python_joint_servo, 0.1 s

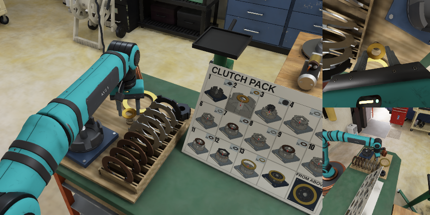R joints -18 16 79 0 84 -22, 785 239 965, 0 1 -100, -64 77 0, 50. Base. Camera 239 -284 1629, 62 44 -65, 57 -82 -1
arm.servo_j([-0.317, 0.280, 1.383, 0.005, 1.472, -0.376])
arm.gripper.move(0.050)
base.move(0.000, 0.000, 0.000)

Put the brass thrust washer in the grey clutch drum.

arm.servo_j([-0.347, 0.235, 1.367, 0.004, 1.533, -0.205])
arm.gripper.move(0.041)
